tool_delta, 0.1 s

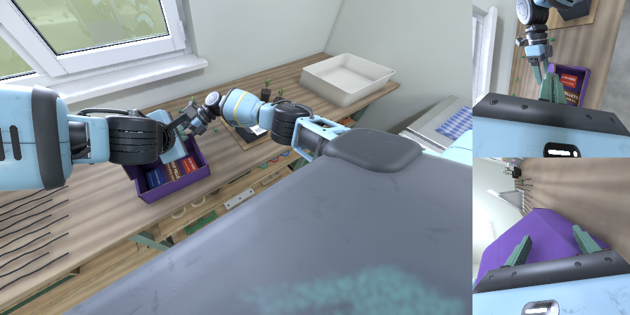R -232 462 434, -76 47 -46, 17 81 56, 82. L -156 330 325, 4 69 72, 37 66 -65, 2. Base. Head -32 53. Camera 560, 0 80 60, 100 0 0

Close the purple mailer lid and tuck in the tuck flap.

R494498502500500499500 L500510503518500509498 B500500500
